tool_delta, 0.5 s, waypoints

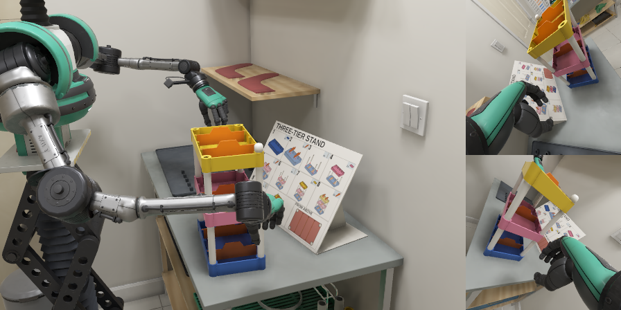R 39 509 880, 7 95 30, 22 -31 93, 29, tips 15 25 124, 21 69 125, 4 69 125, -12 70 122, -28 72 109. L -76 424 1424, 13 99 3, -63 6 77, 36, tips 15 -22 124, 24 -72 125, 6 -72 125, -10 -40 66, -22 -40 60. Base. Camera 694, -1 34 94, 100 4 0

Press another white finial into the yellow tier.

R500500500500500500501t500500500i500500500m500500500r500500500l500500500 L394585640487488461501t500500500i500500500m500500500r500500500l500500500
